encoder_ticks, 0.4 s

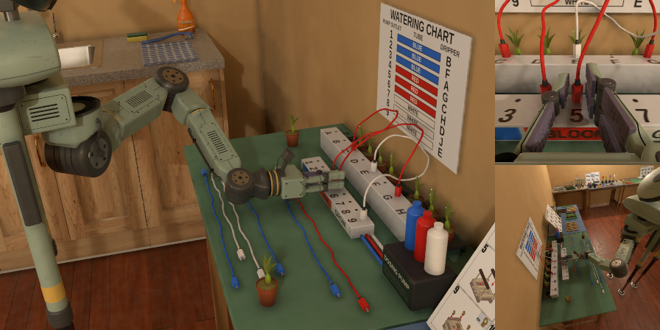R joints -44 97 119 127 17 -73 63, 808 -136 60, 98 -21 -7, -21 -98 0, 21. Torso joints 603. Base. Camera 133 -1215 720, 34 83 -44, 91 -41 -6
1551,3153,3404,3499,2243,1214,2760,21,603,0,0,2048

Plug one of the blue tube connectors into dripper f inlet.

1531,3161,3404,3543,2244,1192,2768,24,603,0,0,2048
